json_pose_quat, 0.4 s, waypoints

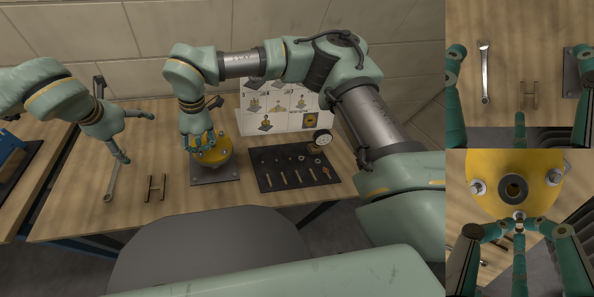R 440 13 979, 0 0 -100, -99 -13 0, 14, tips 0 -15 146, 13 7 146, -13 7 146. L 478 215 1030, 48 0 -88, 43 -87 23, 142, tips 0 82 147, 71 -41 147, -71 -41 147. Base. Head -8 52. Camera 101 -9 1389, 61 -9 -79, -14 -99 0
{"right": {"position": [0.440, 0.013, 0.979], "rotation": [0.000, -0.752, 0.659, 0.000], "gripper": 0.014, "thumb": [0.000, -0.015, 0.146], "index": [0.013, 0.007, 0.146], "middle": [-0.013, 0.007, 0.146]}, "left": {"position": [0.478, 0.215, 1.030], "rotation": [0.063, 0.938, 0.246, 0.237], "gripper": 0.142, "thumb": [0.000, 0.082, 0.147], "index": [0.071, -0.041, 0.147], "middle": [-0.071, -0.041, 0.147]}, "base": [0.000, 0.000, 0.000], "head": [-0.142, 0.900]}

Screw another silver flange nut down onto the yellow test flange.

{"right": {"position": [0.440, 0.013, 0.967], "gripper": 0.000, "thumb": [0.000, -0.005, 0.142], "index": [0.000, -0.002, 0.139], "middle": [-0.001, -0.001, 0.139]}, "left": {"position": [0.478, 0.216, 1.030], "middle": [-0.070, -0.041, 0.146]}}
